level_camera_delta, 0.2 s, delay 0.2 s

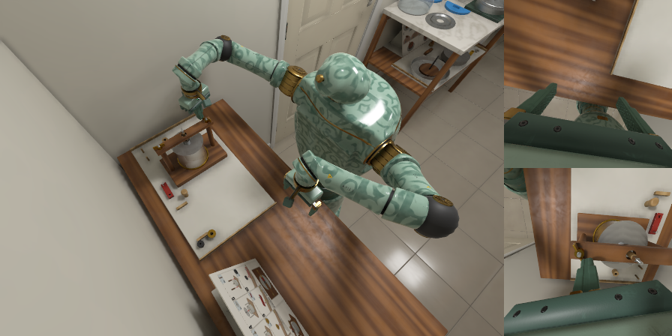R -219 764 668, 0 100 0, -58 0 -82, 0. L 139 792 329, 1 100 0, -61 0 79, 110. Base. Camera 1004, -2 87 49, 100 2 0

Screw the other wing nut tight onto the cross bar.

R520501502500500500528 L500500501 B500500500
